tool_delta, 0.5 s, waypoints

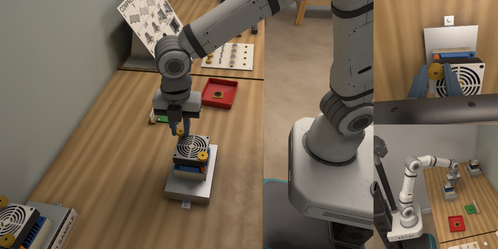R -46 510 482, 0 100 1, 99 0 -17, 23. Camera 650, -4 71 70, 100 6 0

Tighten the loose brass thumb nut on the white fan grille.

R500500487500500500511
